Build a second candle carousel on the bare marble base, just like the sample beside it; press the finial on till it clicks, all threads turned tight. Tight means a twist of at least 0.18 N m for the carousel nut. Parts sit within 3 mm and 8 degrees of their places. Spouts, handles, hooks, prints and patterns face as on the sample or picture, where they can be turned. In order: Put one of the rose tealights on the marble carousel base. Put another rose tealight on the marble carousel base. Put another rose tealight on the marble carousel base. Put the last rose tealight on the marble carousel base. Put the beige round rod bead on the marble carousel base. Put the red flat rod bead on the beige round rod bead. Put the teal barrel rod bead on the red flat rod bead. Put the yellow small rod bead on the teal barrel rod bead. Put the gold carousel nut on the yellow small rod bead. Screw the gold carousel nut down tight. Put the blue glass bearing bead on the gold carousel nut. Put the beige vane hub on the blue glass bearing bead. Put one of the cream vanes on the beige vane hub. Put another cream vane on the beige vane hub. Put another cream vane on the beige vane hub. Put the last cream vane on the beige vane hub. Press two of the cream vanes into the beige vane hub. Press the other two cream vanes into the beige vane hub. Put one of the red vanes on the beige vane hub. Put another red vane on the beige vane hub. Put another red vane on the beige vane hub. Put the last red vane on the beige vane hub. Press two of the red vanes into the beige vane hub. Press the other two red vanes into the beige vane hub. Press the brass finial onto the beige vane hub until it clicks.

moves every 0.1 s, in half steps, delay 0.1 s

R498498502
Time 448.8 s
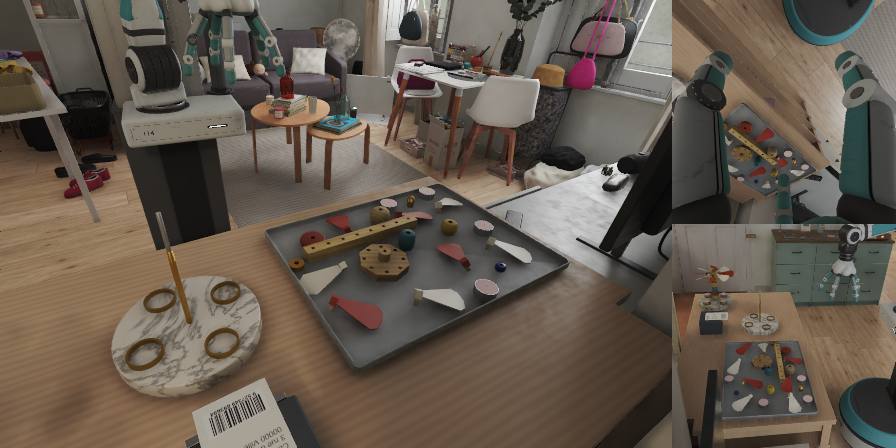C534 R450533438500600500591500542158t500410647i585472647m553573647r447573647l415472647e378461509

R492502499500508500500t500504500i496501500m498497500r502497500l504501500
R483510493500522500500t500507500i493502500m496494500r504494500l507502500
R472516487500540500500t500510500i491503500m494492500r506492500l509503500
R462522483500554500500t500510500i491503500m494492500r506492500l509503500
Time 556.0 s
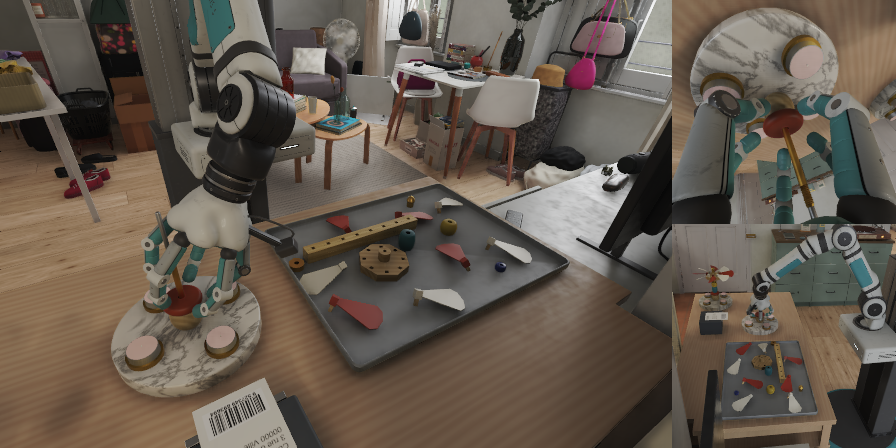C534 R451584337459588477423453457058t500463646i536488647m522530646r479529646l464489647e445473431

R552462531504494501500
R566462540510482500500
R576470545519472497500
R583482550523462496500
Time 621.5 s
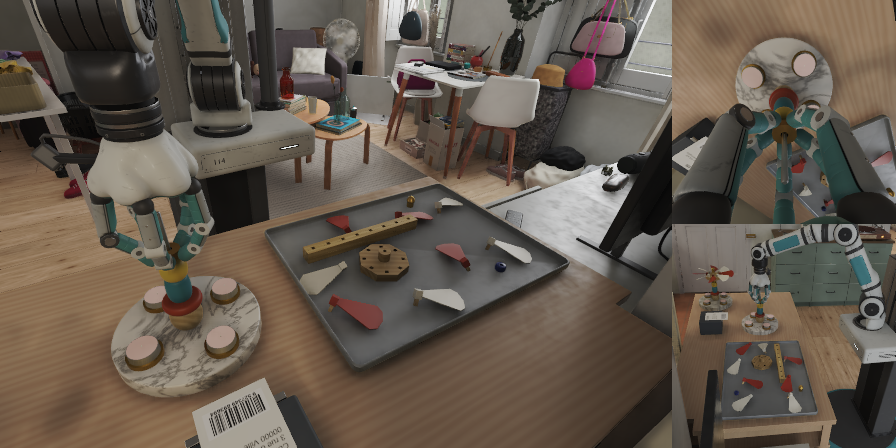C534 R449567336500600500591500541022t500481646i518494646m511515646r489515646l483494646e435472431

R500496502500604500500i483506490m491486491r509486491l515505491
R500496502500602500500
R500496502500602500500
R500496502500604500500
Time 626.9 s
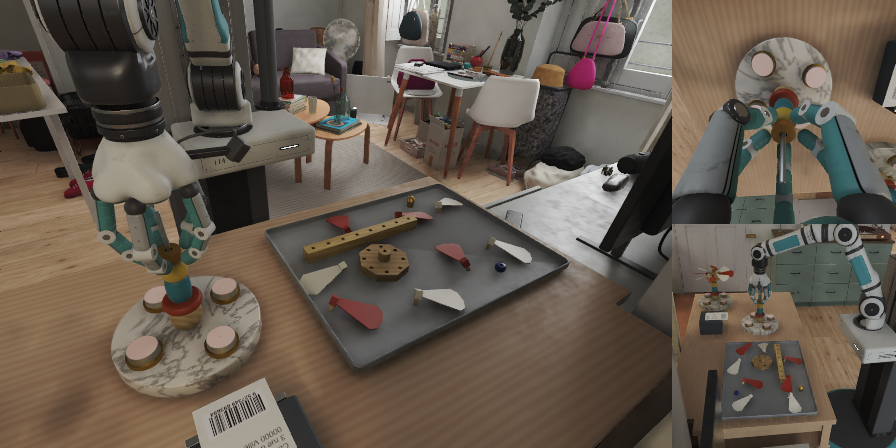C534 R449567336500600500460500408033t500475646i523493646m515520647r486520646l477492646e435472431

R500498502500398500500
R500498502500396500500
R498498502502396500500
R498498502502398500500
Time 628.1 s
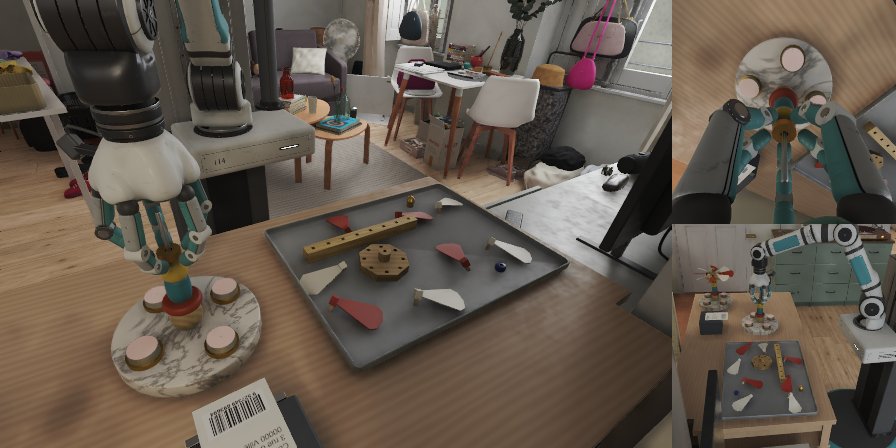C534 R449567336500600500593500537033t500475646i523493646m515520647r486520646l477492646e435472431

R500498502500398500500
R498498502500396500500
R498498502500396498500
R500498502500404498500
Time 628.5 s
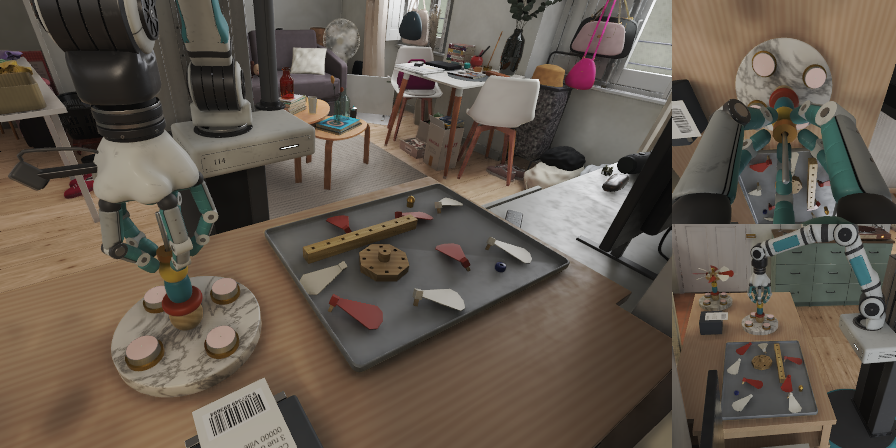C534 R449567336500600500539500592033t500475646i523493646m515520647r486520646l477492646e435472431

R500498502500442500500
R500498502500480500500
hold
hold
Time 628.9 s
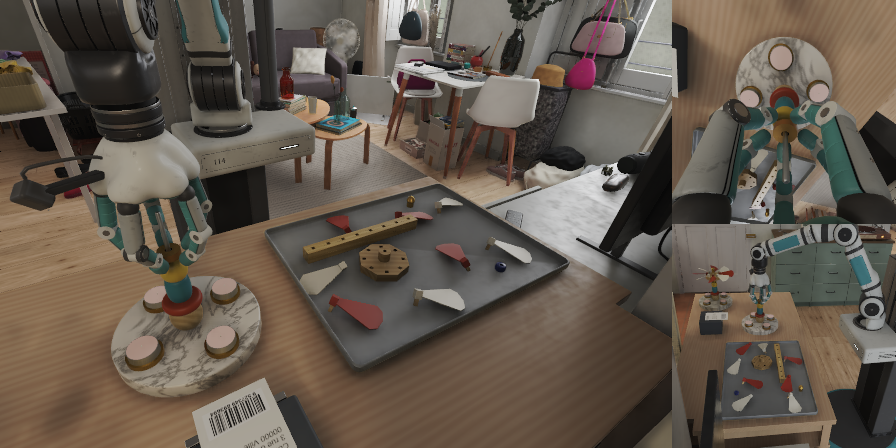C534 R449567336500600501503499600033t500475646i523493646m515520647r486520646l477492646e435472431

Rt500501500i499500500m499499500r501499500l501500500
Rt500504500i496501500m497496500r503496500l504501500
hold
Rt500504500i495501500m497496500r503496500l504501500
Rt500504500i499500500m497496500r502496500l504502500
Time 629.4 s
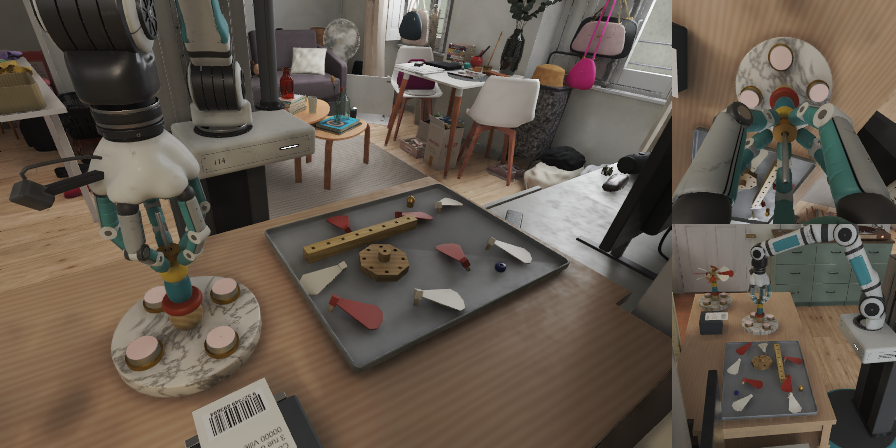C534 R449567336500600501504499600026t500479646i521493647m513517647r488517647l480493646e435472431

Rt500504501m499500500r500499500l504502501
Rt500502499i495502497m497496497r503496497l503501498
Rt500506496i488504494m492490493r507491493l509503494
R498500502498508500500t500508495i485505493m491488492r509488493l512503493
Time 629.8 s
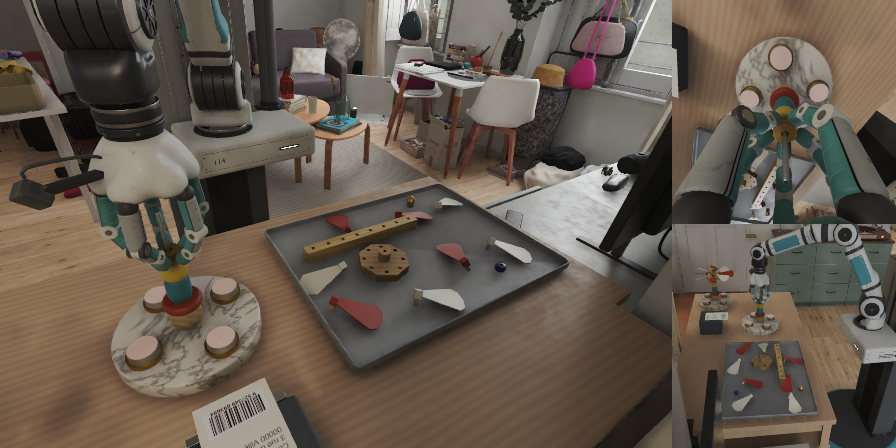C534 R449567336500600501504499600023t500481647i520493646m512516647r489515647l482494647e435472431

R498498502498544500500i487504494r508490494l511503494
R500498502500582500500t500507496l511502494
R500498500500600500500i487505493r509490493l512502493
R498498500500602500500t500509495i485506492m490488492r510488492l514503492
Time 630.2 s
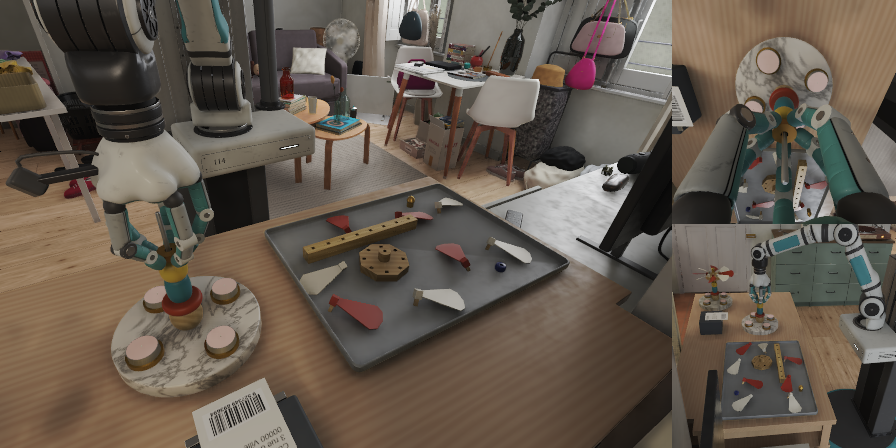C534 R449568336500600500545500590021t500481646i519493646m512515646r489514646l482495646e435472431

R498498502500602500500t500510495i483506491m489487491r511487491l515503492
R500498502500604500500t500511494i482506490m488486490r511486490l516503491
R500498502500604500500r511487490
R500498502500604500500
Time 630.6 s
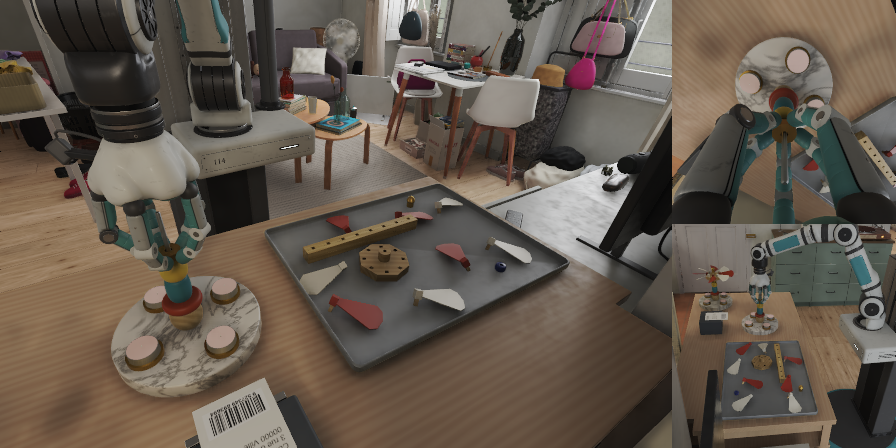C534 R449568336500600500598500522021t500481646i519493646m511514646r489514646l483494646e435472431

R500498502500604500500
R500498502500602500500
R500498502500602500500
R500498502500604502500
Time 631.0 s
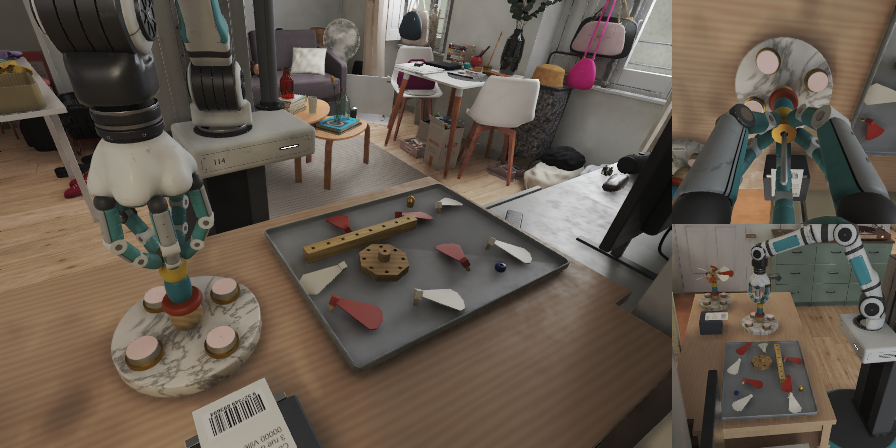C534 R449568336500600500585500447021t500481646i519493646m511514646r489514646l483494646e435472431

R500498502500604502500
R500496502500602500500
R500496502498602500500m489487491r512488491
R500498502498604500500
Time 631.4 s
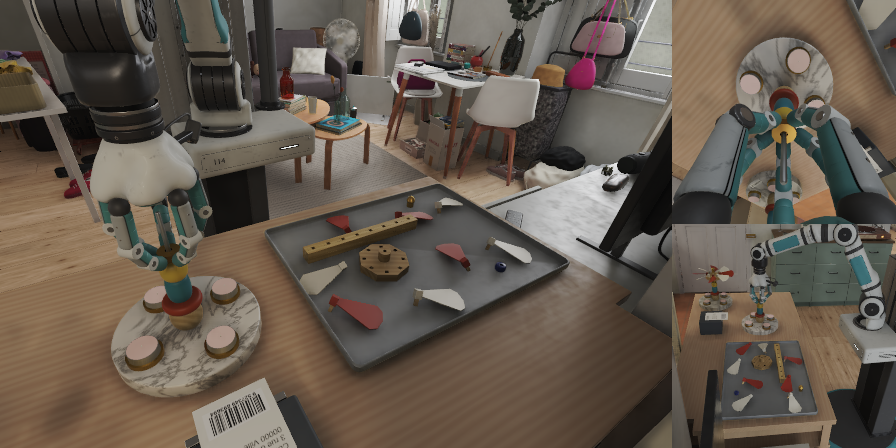C534 R449568336500600501531501405021t500481646i519493646m511514646r489514646l482494646e435472431

R502498502500604500500
R502498502500604500500
R502498502500602500500i483506490l517502490
R502498502500602500500
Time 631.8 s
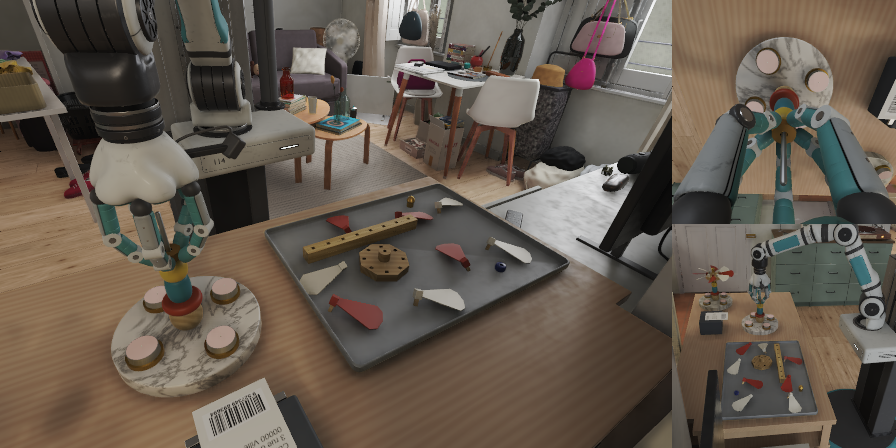C534 R449568336500600500446500416021t500481646i518494646m511515646r489514646l482494646e435472431

R500498500500604500500
R500496500498604500500
R502496500498604500500
R502498500500602500500
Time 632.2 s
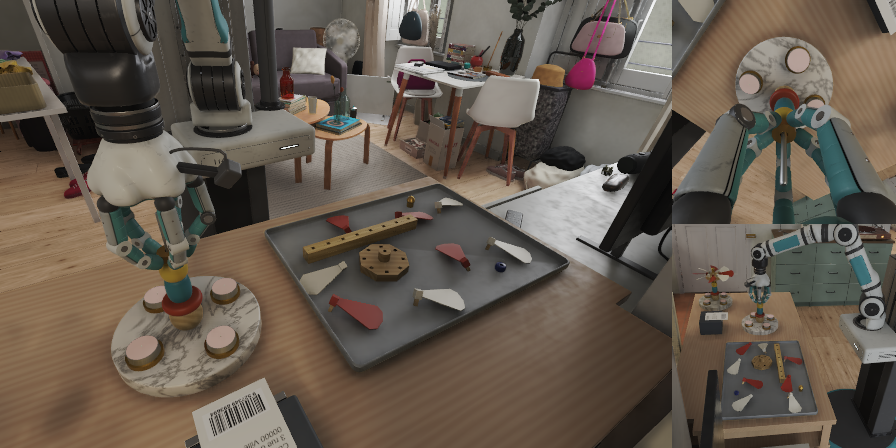C534 R449568336500600500405500469021t500481646i518494646m511515646r489514646l482494646e435472431

R500498500500602500500
R500498500498604500500
R500498500498604500500m490487491r514488490
R500496500500604500500
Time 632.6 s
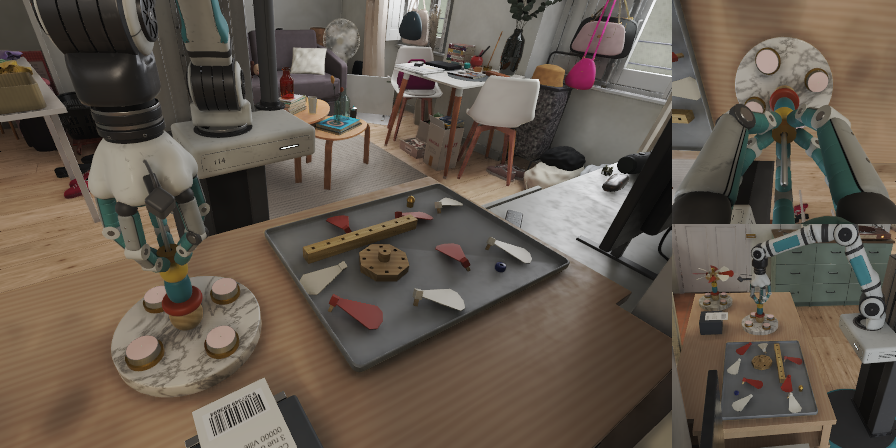C534 R449568336500600500411500546021t500481646i519494646m511515646r489514646l482494646e435472431

R500496500500604500500
R500498500498596500500
R500496500498558500500
R500496500500520500500
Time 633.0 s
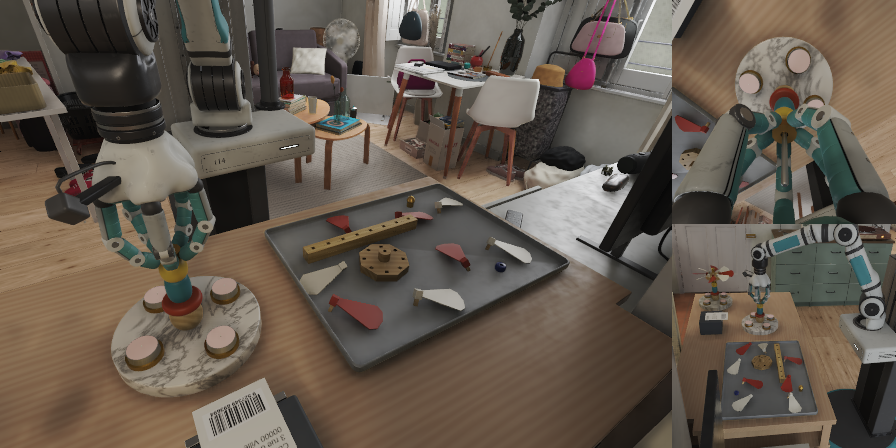C534 R449568336500600500464500593021t500481646i519494646m511515646r490514646l483494645e435472431

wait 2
Rt500509495i487504493m492490493r510491493l513501493
Rt500503499i495501498m497496498r503497498l504500498
Rt500499500i501500500m500501500r500501500l499500500
hold
Rt500499500m500500499r500500499
Rt500499500i500500499r500500499l499499500
Rt500497500i502499500m501502500r499502500l497499500
